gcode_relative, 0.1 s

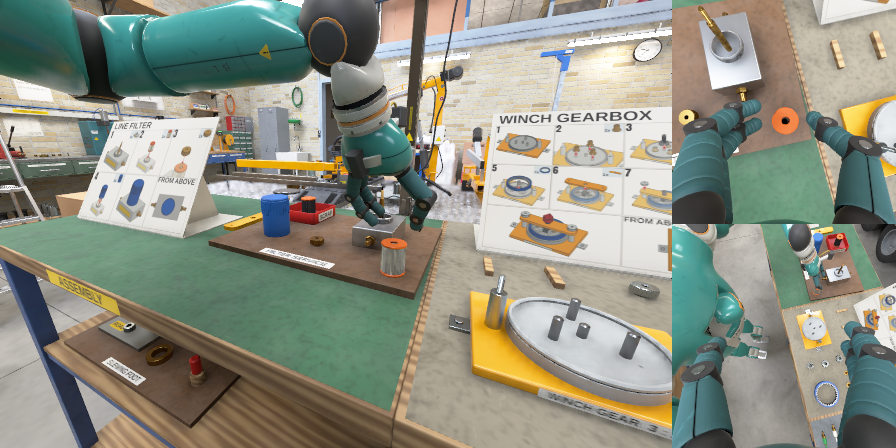R 366 -109 467, -10 62 -78, 99 17 1, 126, tips 0 -75 146, 12 74 147, -12 74 147. L 489 271 101, 53 4 -85, 6 -100 -1, 49, tips 0 34 146, 12 -33 146, -12 -33 146. Base. Head 46 17. Camera 173 67 205, 66 69 -30, 72 -70 0

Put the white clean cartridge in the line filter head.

T2 G91 G1 X-0.7 Y-0.9 Z-1.9 A0.0 B0.0 C0.0 S49.6
